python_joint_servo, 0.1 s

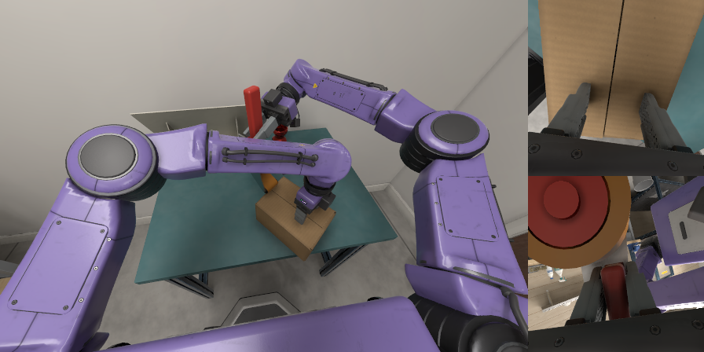R joints 112 27 69 65 39 -117 -48, 489 -36 296, -60 70 -39, -78 -62 9, 26. L joints 116 -12 77 83 -35 -91 -28, 356 -169 117, 0 0 -100, 60 -80 0, 60. Torso joints 640. Base. Head -8 50. Camera 126 -10 572, 64 -9 -77, -14 -99 0
right.servo_j([1.962, 0.464, 1.206, 1.141, 0.678, -2.043, -0.840])
right.gripper.move(0.026)
left.servo_j([2.029, -0.213, 1.340, 1.449, -0.604, -1.587, -0.481])
left.gripper.move(0.060)
torso.move(0.640)
base.move(0.000, 0.000, 0.000)
head.move(-0.141, 0.872)

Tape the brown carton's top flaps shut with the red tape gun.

right.servo_j([1.976, 0.502, 1.203, 1.190, 0.670, -2.029, -0.847])
right.gripper.move(0.000)
left.servo_j([2.021, -0.220, 1.331, 1.446, -0.612, -1.582, -0.484])
